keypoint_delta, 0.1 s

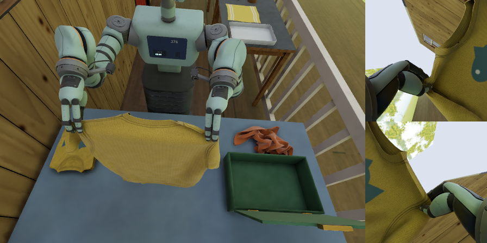R -216 365 206, -3 79 -61, 18 -60 -78, 0, tips 12 37 102, 17 47 105, 3 46 104. L 83 366 194, -3 79 -61, 24 60 76, 0, tips 12 -37 103, 17 -48 104, 3 -48 104. Base. Camera 1697, 4 85 53, 100 -5 0

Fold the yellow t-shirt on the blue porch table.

R500501499499498497499498498t502513494i500488495m501497499 L500500498500499499500499500t503488494i500510496m500503498 B500500500
